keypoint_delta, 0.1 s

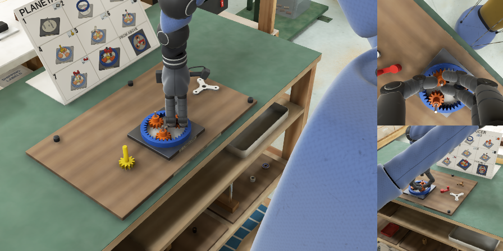R -42 873 1049, 2 100 -1, -2 -1 -100, 6, tips 0 -16 158, 15 13 160, -15 12 160. Camera 927, -1 65 76, 100 2 0

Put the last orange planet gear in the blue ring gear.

R500508500499500496499500505t500502499i500498499m500500500
